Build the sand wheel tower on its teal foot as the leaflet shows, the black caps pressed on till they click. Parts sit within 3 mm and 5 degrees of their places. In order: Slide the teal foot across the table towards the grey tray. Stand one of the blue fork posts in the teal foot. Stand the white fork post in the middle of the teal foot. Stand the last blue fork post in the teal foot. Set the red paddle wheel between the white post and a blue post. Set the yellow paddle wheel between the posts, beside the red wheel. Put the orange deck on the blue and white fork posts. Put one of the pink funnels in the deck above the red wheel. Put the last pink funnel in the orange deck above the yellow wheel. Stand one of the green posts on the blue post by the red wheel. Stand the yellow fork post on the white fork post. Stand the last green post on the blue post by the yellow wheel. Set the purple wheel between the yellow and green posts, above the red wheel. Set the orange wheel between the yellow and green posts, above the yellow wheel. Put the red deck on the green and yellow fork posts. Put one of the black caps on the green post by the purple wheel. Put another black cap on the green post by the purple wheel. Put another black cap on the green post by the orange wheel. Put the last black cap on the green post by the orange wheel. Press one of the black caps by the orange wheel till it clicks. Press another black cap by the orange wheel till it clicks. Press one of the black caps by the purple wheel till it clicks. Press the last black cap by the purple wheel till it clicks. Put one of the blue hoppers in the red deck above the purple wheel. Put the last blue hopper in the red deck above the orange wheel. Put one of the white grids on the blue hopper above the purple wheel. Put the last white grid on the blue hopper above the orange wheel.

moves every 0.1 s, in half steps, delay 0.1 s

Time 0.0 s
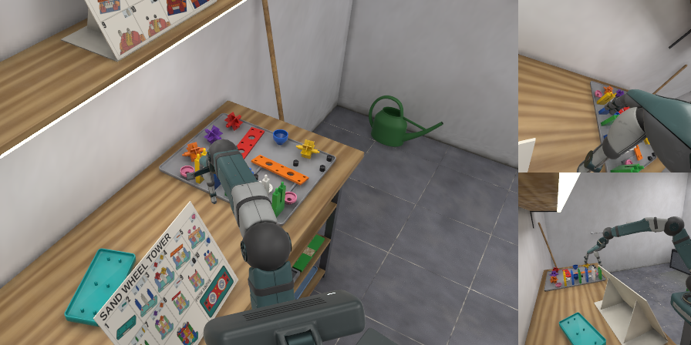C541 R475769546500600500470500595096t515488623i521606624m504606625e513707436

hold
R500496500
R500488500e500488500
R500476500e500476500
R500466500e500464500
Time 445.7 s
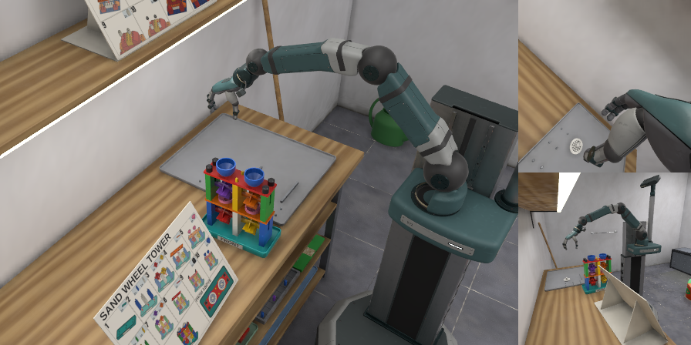C541 R482751617500600500414501550067t515506624i521588626m504587625e583674561

R494500577504504500500
R497500554504502498500
R501498528
hold
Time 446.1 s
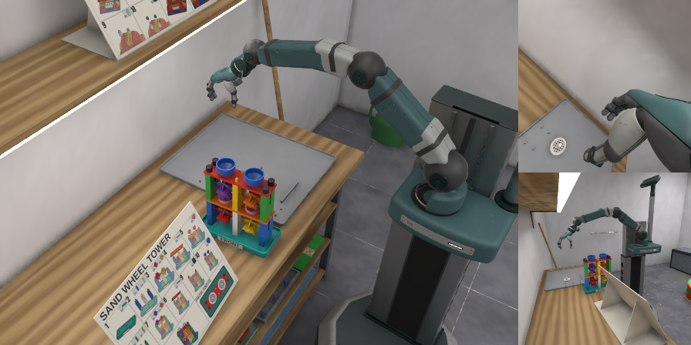C541 R480751631502600502415500552067t515506624i521588626m504587625e579683569

hold
hold
R498522501t500506500i500495500m500494500
R495546504500502500500t500512500i500489500m500488500
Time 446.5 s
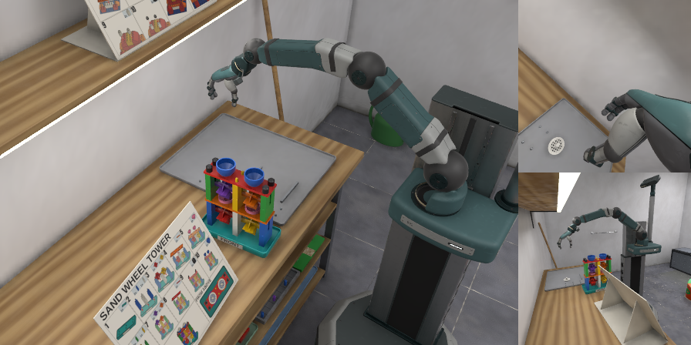C541 R481751632502600503415500552066t515506624i521588626m504587625e579683570

R493572505498502501500i500489500m500488500
R492588506499502503500t500511500i500488500m500488500
R492600506499502503500t500510500i500489500m500495500
R492604506498502501500t500509500i500494500m500495500
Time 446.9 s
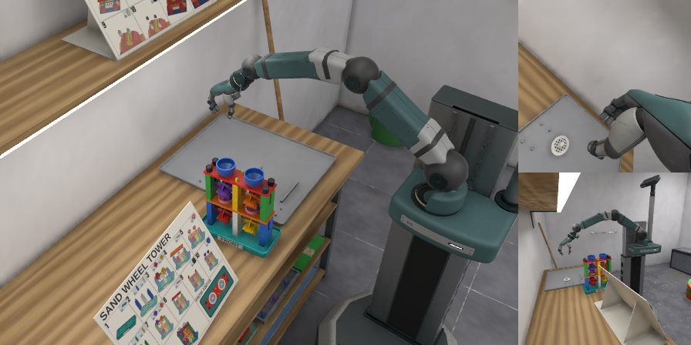C541 R479770633501600502416500554036t515521625i521572626m504572625e575690572

R492606508498502501500t500503500i500496500m500496500
R492606508499502503500m500499500
R492604508499502503500t500504499i500495499m500498500
R492602506499502503500t500501500i500499500m500499500
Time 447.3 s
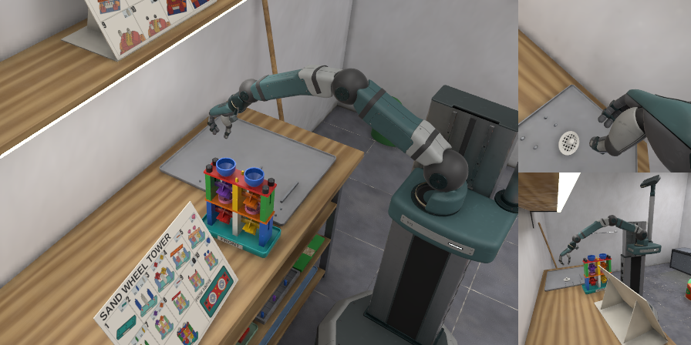C541 R477790634500600501417500555029t515524625i521568626m504569625e571699575

R493594505498502501500t500504499i500497499m500498499
R495582504t500499500i500501500m500499500
R499562503
R500544500501500502500t500499500
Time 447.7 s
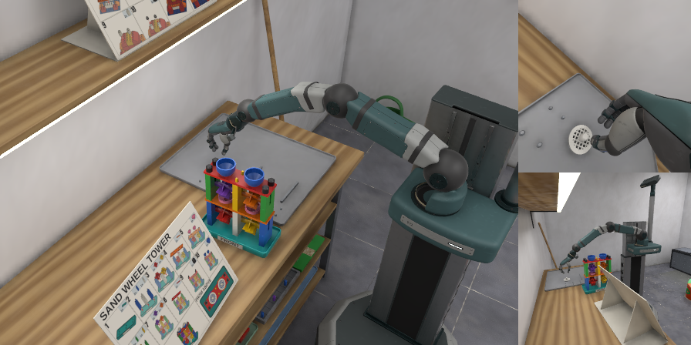C541 R476809635501600500417501556025t515527624i521566625m504567625e567713578

R500522500
R500510500
hold
hold
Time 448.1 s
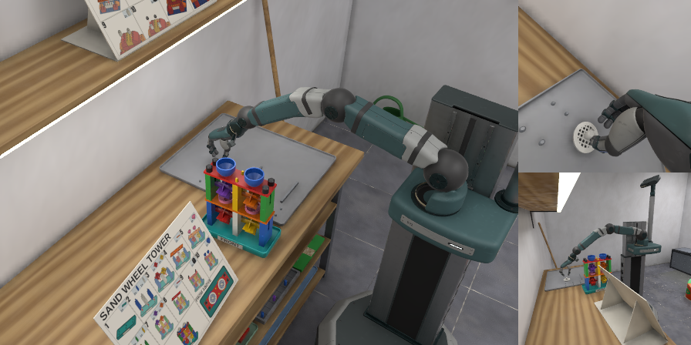C541 R476813635500600500417500556026t515526624i521567625m504567625e566717579

hold
R499512494
R500526489
R501532491
R500530496
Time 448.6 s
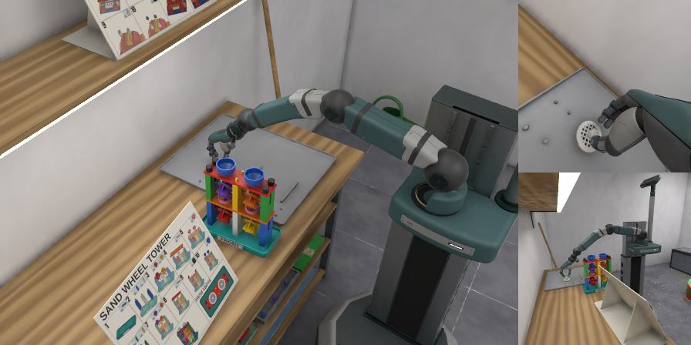C541 R476816634500600500417500556026t515526624i521567625m504567625e565719579

R501520497
R500506500
hold
hold
Rt500504500i500496500m500495500
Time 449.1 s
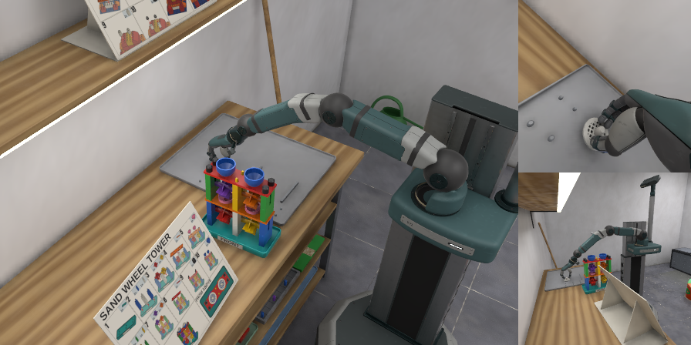C541 R476820634500600500417500556026t515526624i521567625m504567625e565721579

hold
Ri500496500m500495500
Rt500503500i500496500m500495500
Rt500503500i500496500m500495500
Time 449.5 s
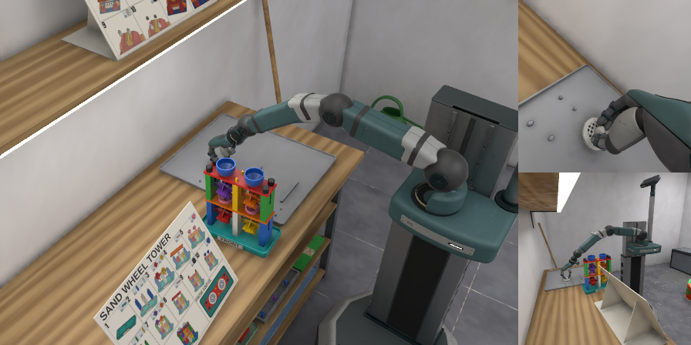C541 R476820634500600500417500556017t515530624i521563625m504562625e565721579

Ri500495500m500495500
Rt500503500i500495500m500495500
Rt500503500i500495500m500495500
Rt500499500i500495500m500497500
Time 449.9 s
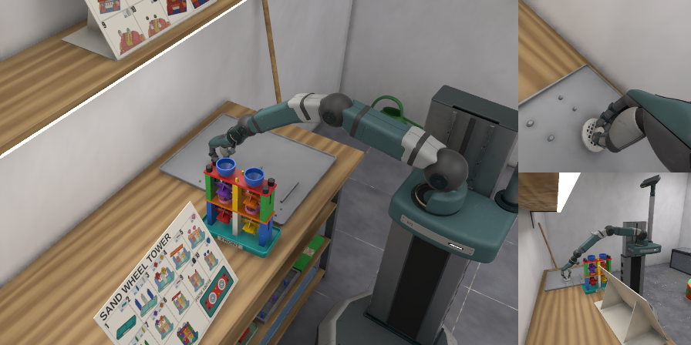C541 R476820634500600500417500556009t516533624i521557626m504556626e565721579

Rm500500499
Rt500504499i499498499m500498499
Rt500509498i499498499m500498499
R500490500t500508498i500499499
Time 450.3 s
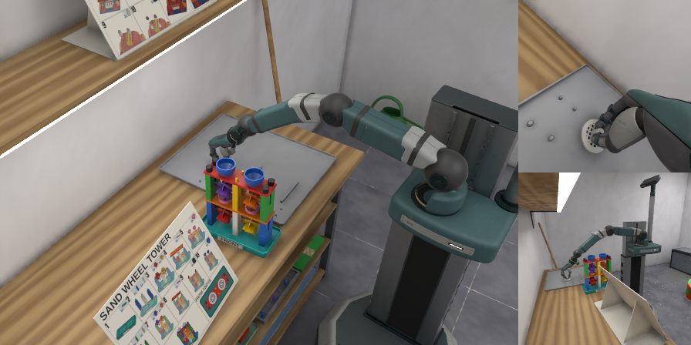C541 R476820634500600500417500556007t515533624i521555625m504555626e565721579

R500470500i500498499m500497499
R500446500t500505499i500497499
R500430500499500498500
R500418500
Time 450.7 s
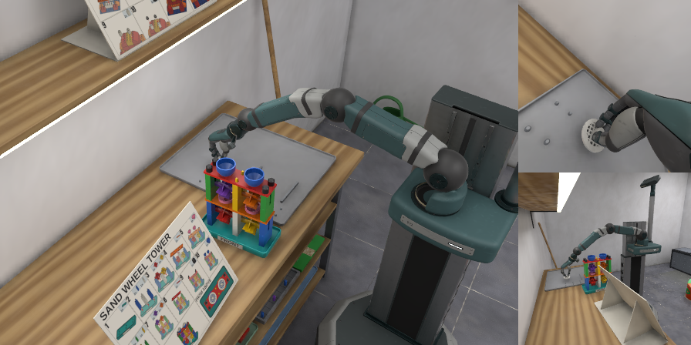C541 R476812634499600500417500556007t516534624i521555625m504555626e566717578

R500406500
R500396500
R500392500
R499396494
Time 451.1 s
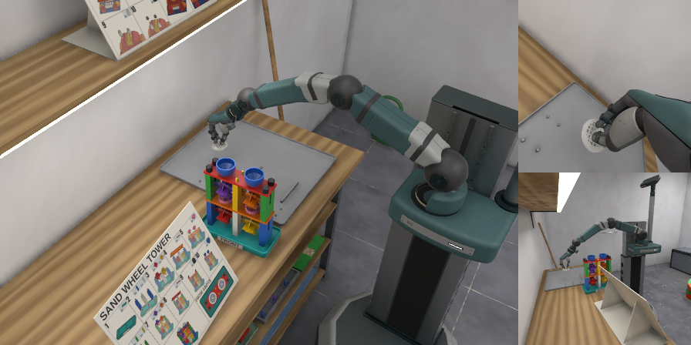C541 R476792634500600500417500556007t515533624i521555625m504555626e569705576

R498404486500498500500
R498420466500496500500
R499440442500492500500
R500452419500490500500
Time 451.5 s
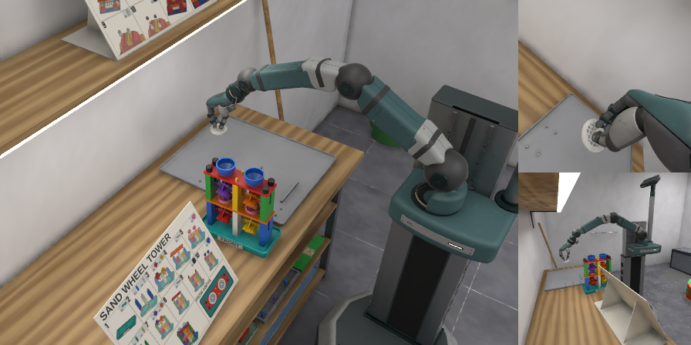C541 R476773629500600500416500554007t515533624i521555625m504555626e572693572

R503458405500488500500
R507460401499488498500
R509460400497488499500t500506498
R511460399497488499500t500507498i500496498m500496498
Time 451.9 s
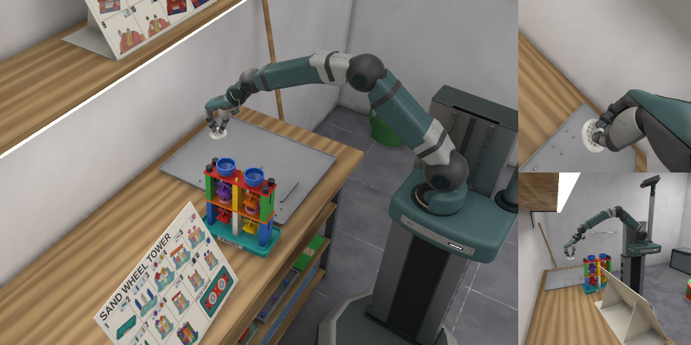C541 R477763607500600500411500546007t515533624i521555625m504555626e578678560

R514460400500486500500t500508498
R518458401500486500500
R521458402497488499500i499497499
R523458401497488499500
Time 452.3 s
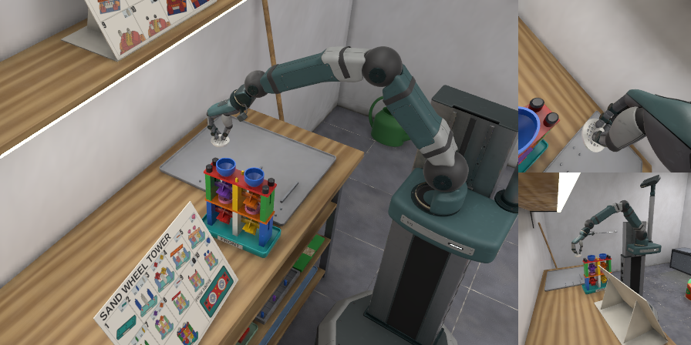C541 R480755589499600500407499538006t516534624i522554625m504555626e584670553

R525456402497486499500
R529456407499486498500
R532458412499488498500
R528466425498490501500
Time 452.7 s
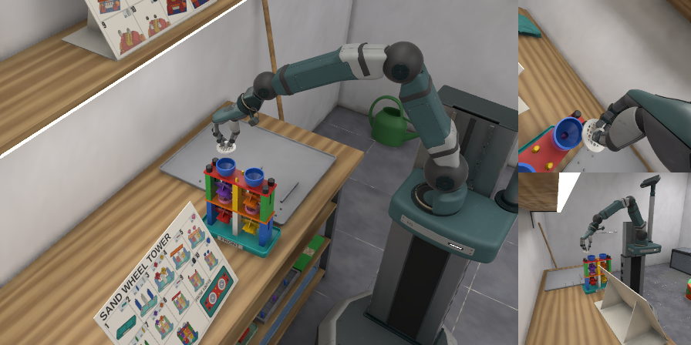C541 R486746569500600499404500529006t516534624i521555625m503555626e593662544

R522476445498492501500
R514486466499494498500
R504494485
R499498494
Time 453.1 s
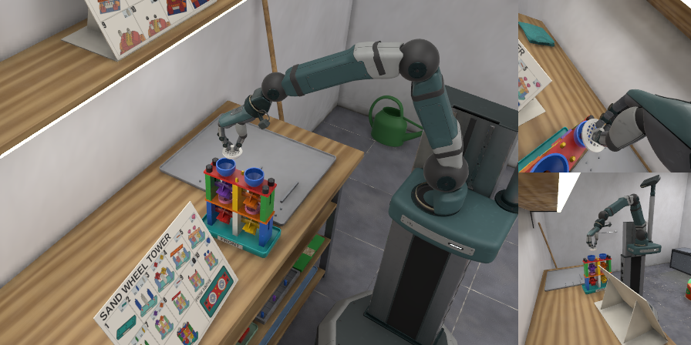C541 R491742559500600498403500524006t516534624i521555625m503555626e600658540

hold
hold
R486516502503496503500
R472532506506492504500
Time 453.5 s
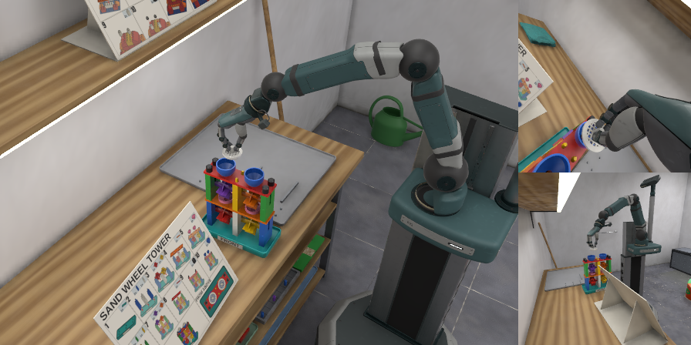C541 R490742559500600498403500523006t516534624i521555625m503555626e600658539

R474540505505494502500
R486536502
R498524501
R500512500501500502500
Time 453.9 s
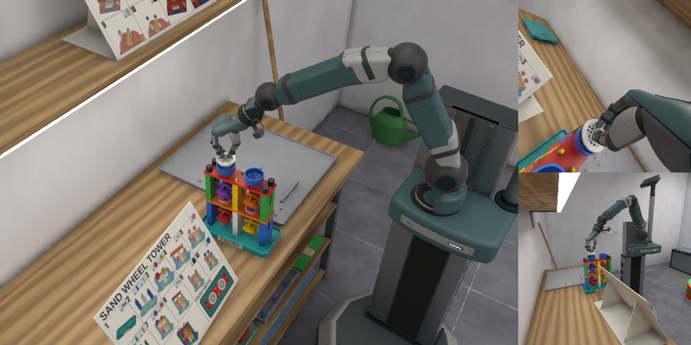C541 R486750560498600501402498520006t516534624i521555625m503555626e594661540

hold
hold
hold
R503502503
R504506505502500499500t499507498m501495498
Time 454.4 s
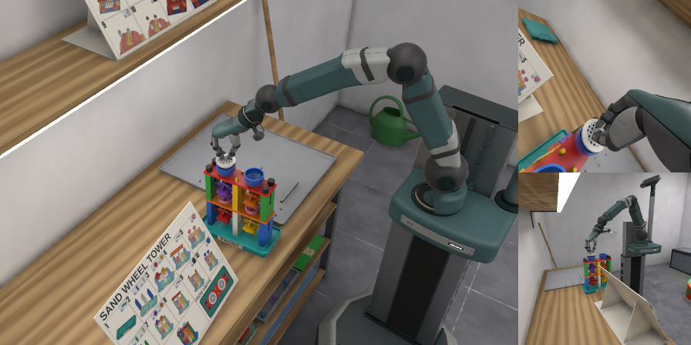C541 R486750560498600502402497520006t516534624i521555625m503555626e594661540

R502508506
R501506502
R500508500
R500510500
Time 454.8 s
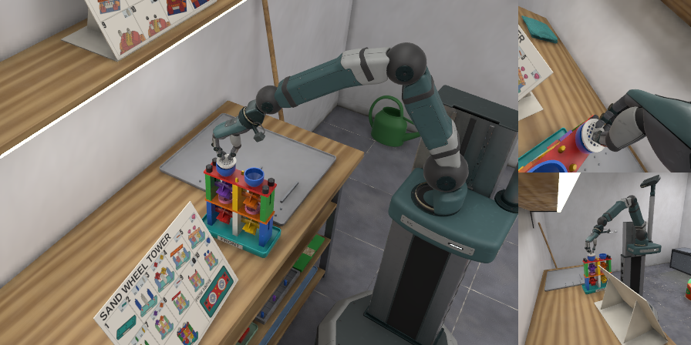C541 R486752561498600502402498519006t515534624i521555625m504555626e594661541

R500512500
R501512502
hold
hold
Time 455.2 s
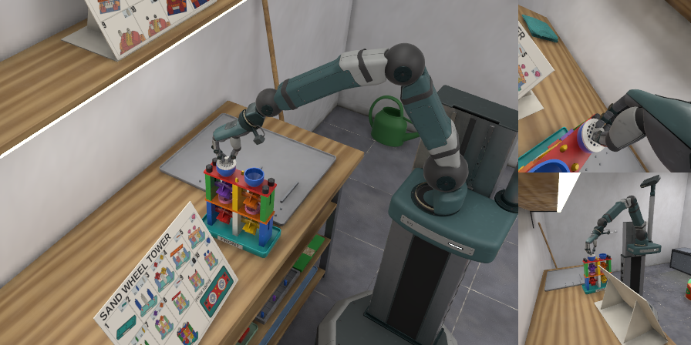C541 R486754561498600502402497519006t515534624i521555625m504555626e593661541

hold
R498506501
R496510502
hold
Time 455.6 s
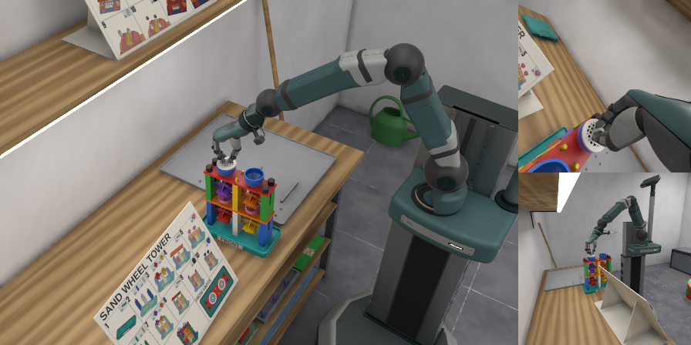C541 R486755561498600502402497519006t515534624i521555625m504555626e593661541

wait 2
Rt499504499i500499500m500498499
Rt500501500i500501500m500500501
R500510500t500498500i500502500m500502500
R500508500t500496500i500504500m500504500
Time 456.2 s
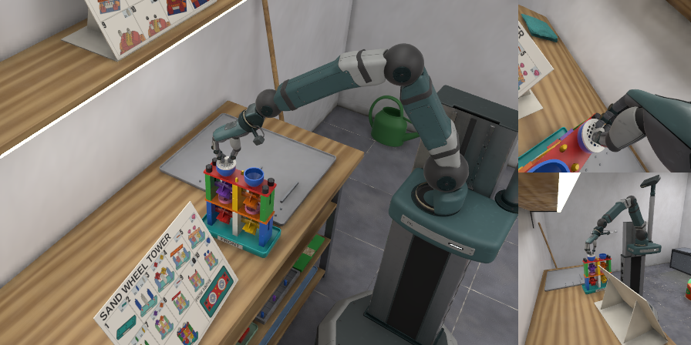C541 R486755561498600502402497519008t515533624i521555625m504555626e592662541

Rt500496500i500504500m500504500
Rm500503500
R500500500t500497500m500502500
hold
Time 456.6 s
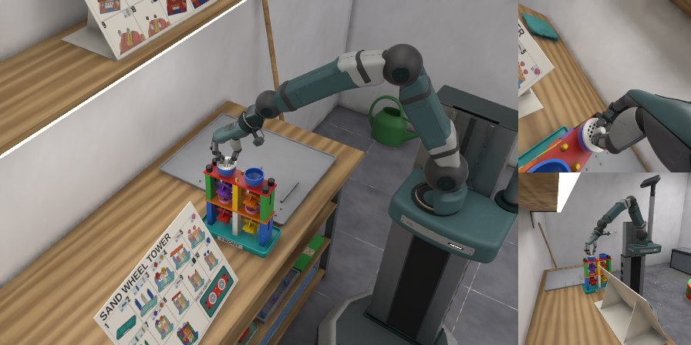C541 R486756561498600502402498519015t515530624i521559625m504559626e592662541

R500490500
R500472500
R502456504t500502500i500502500m500503500
R506452508500502500500t500503500
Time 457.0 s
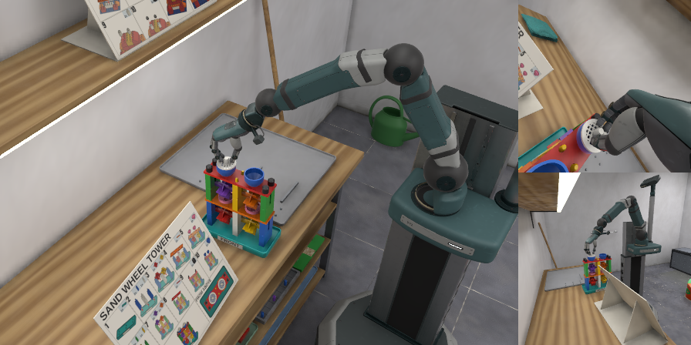C541 R486752561498600502402498519017t515528624i521560625m504560626e594661541

R515462524499504498500i500502500
R527482547499510498500
R540496568499514498500i500501500
R551500578501516497500
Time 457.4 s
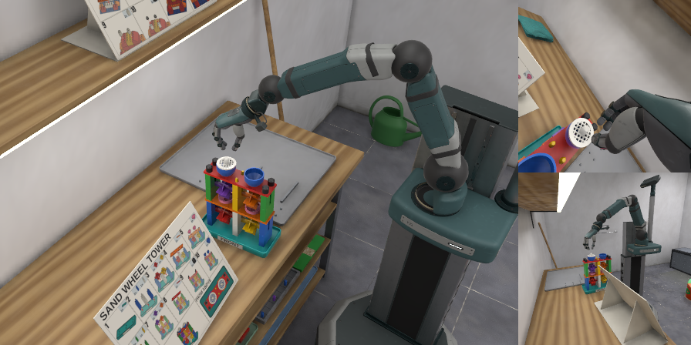C541 R489746567499600502403498523017t515531624i521562625m504563626e598659542

R560500583501516497500
R564500583502518499500
R568500582502520499500
R571500578501520497500
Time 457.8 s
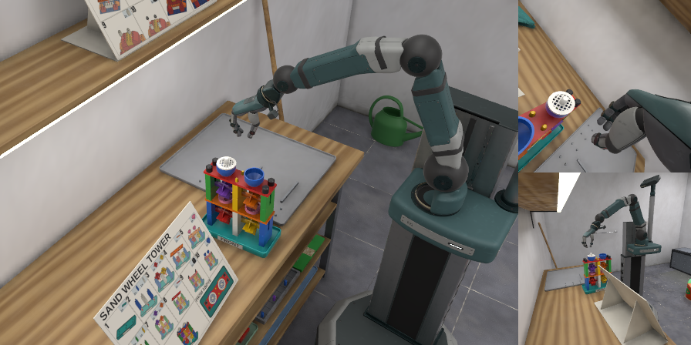C541 R501746583500600503406499535017t515531624i521563625m504563626e604657545

R572498576501518497500
R571500569501518497500
R562500558501516497500
R547500543499512498500
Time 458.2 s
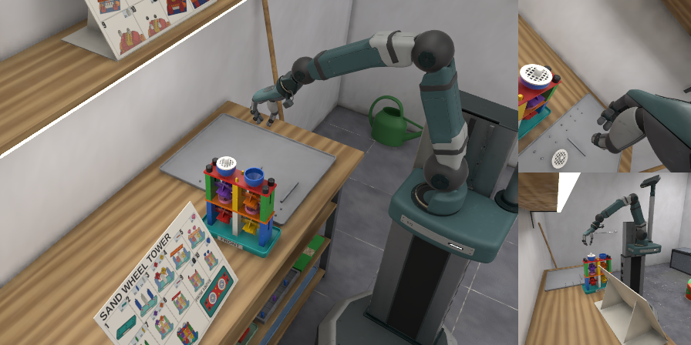C541 R516746598501600503412500547017t515531624i521563625m504563626e611655546

R529500527
hold
R504500505
R501500502500500500500
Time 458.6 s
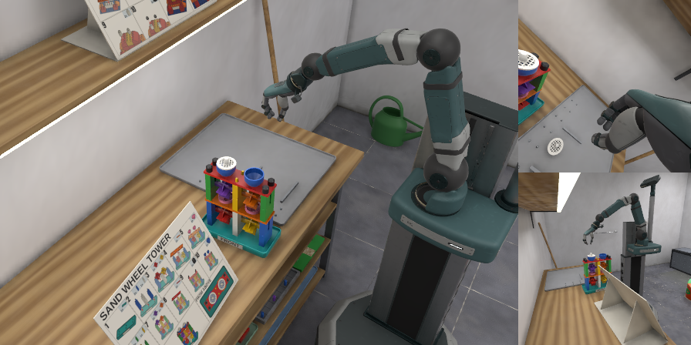C541 R522746604502600502415501552017t515531624i521563625m504563626e613654546

R501500502
hold
R500504500t500496500i500505500m500505499
R498522501
R496546502t500496500m500504500
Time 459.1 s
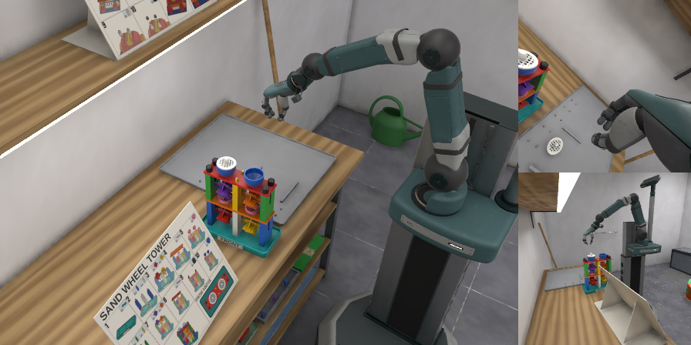C541 R522746604502600502415501552019t515530624i521564625m504564625e613654546

R495576504498502501500
R493598505
R492608506498502501500
R492612506
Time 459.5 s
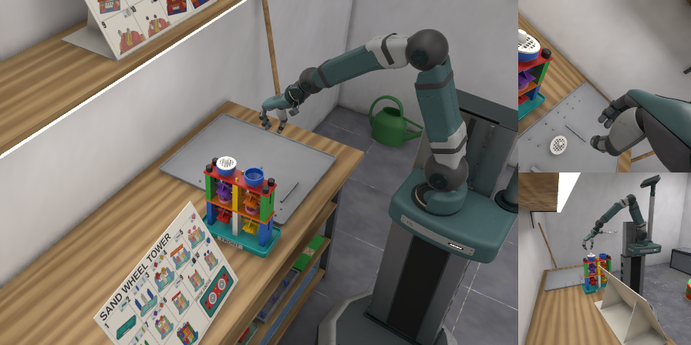C541 R521764605502600502415501553026t515526624i521568625m504568625e603659553

R492612506499502503500
R493612505
R493612505499502503500
R493610505499502503500
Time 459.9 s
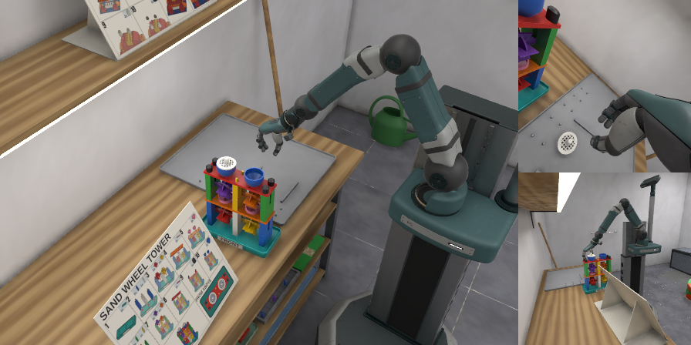C541 R519788606501600501416501555026t515526624i521568625m504568625e590669562

R493600505499502503500
R495588504
R499568503
R500548500
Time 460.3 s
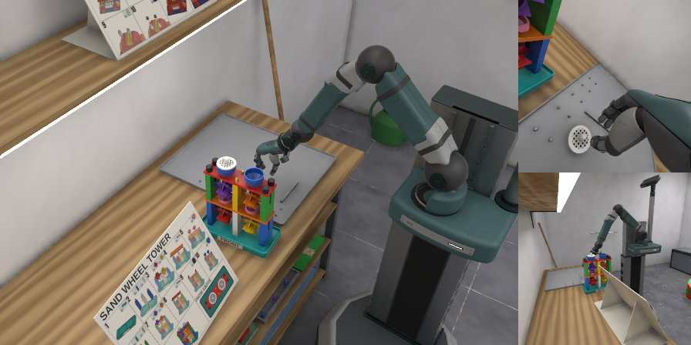C541 R518806607501600500417500556026t515526624i521568625m504568625e582678568

R500526500
R500510500
hold
hold
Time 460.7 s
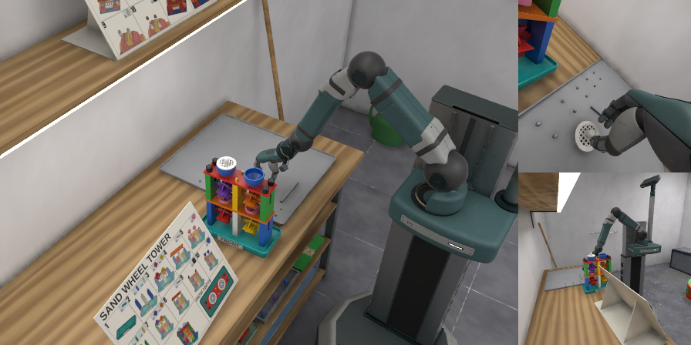C541 R518813607500600500417500556026t515526624i521568625m504568625e579683570

hold
R498514496
R496528495498502501500
R497534497
R499530498500500500500
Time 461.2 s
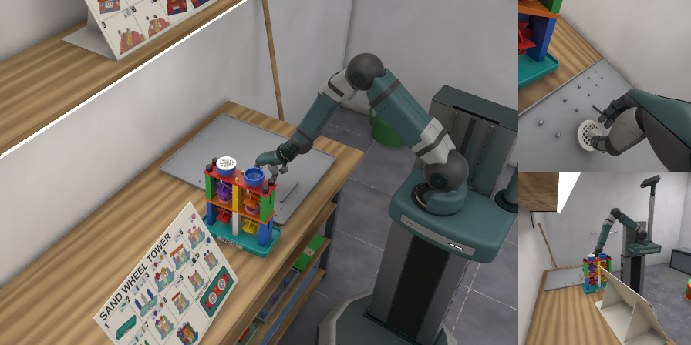C541 R518816606500600500417500556026t515526624i521568625m504568625e578685571

R500518500
hold
hold
hold
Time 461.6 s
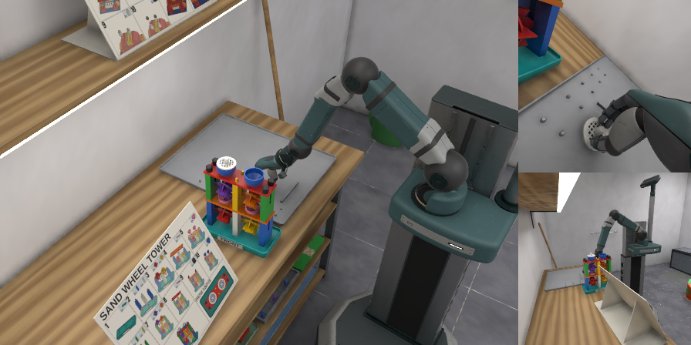C541 R518820606500600500417500556026t515526624i521568625m504568625e576688572

Rt500505500i500496500m500495500
hold
Rt500505500i500496500m500495500
Rt500504500i500496500m500494500
Rt500504500i500496500m500495500
